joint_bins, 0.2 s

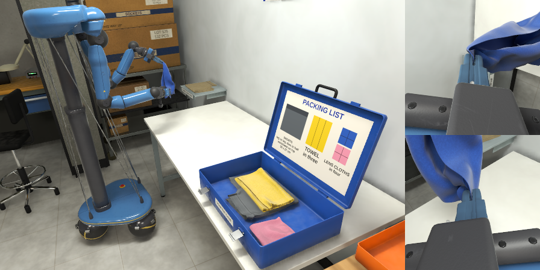R joints 3 -12 106 61 -49 -77, 520 -91 257, 72 63 -31, 69 -71 16, 2. L joints -22 11 134 2 -91 -90, 538 17 464, 74 -35 -57, -53 22 -82, 2. Torso joints 836. Base. Camera -254 -1943 850, 44 79 -43, 86 -51 -7

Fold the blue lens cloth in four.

125 130 117 141 134 125 13 115 136 127 108 121 135 9 128 128 128 128
